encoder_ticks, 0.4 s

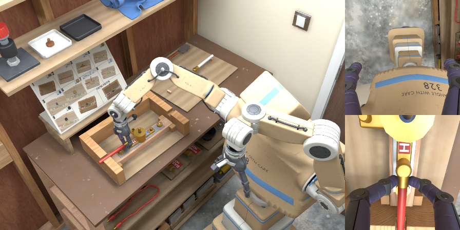R joints -42 138 9 83 -48 37 24, 399 -527 97, 0 0 -100, -13 99 0, 12, tips 0 -14 145, 0 15 145. L joints 170 -11 -124 76 -67 87 -100, 280 43 396, 0 0 -100, 0 -100 0, 126, tips 0 75 146, 0 -74 147. Torso joints 487. Base. Camera 793 502 1446, -37 -57 -74, -81 58 -4
1575,3615,2145,2998,1504,2468,2317,12,0,-14,145,0,15,145,3984,1920,637,2910,1290,3032,911,126,0,75,146,0,-74,147,487,0,0,2048

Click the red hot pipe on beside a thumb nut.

1578,3616,2145,2998,1502,2471,2316,16,0,-17,146,0,17,146,3983,1921,639,2911,1289,3031,911,126,0,75,146,0,-74,147,487,0,0,2048
